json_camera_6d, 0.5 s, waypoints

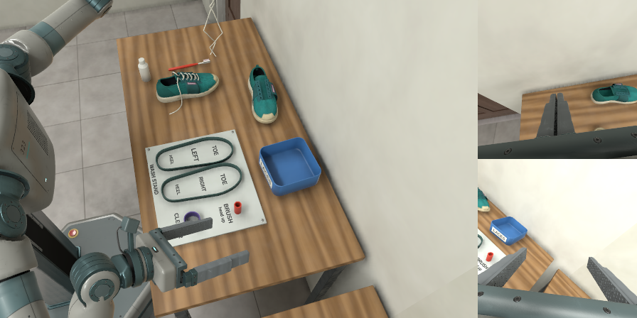R -32 168 779, 82 -14 56, 57 35 -75, 128. L -85 -661 1347, 65 27 71, 24 81 -53, 2. Base. Camera 1114, 1 -56 -83
{"right": {"position": [-0.032, 0.168, 0.779], "rotation": [0.089, -0.928, -0.361, 0.566, 0.345, -0.749], "gripper": 0.128}, "left": {"position": [-0.085, -0.661, 1.347], "rotation": [0.725, -0.513, -0.460, 0.240, 0.814, -0.529], "gripper": 0.002}, "base": [0.000, 0.000, 0.000]}

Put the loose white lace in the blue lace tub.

{"right": {"position": [-0.032, 0.169, 0.779], "rotation": [0.088, -0.928, -0.362, 0.566, 0.345, -0.748], "gripper": 0.128}, "left": {"position": [-0.002, -0.540, 1.182], "rotation": [0.747, -0.267, -0.609, -0.151, 0.823, -0.547], "gripper": 0.003}, "base": [0.000, 0.000, 0.000]}
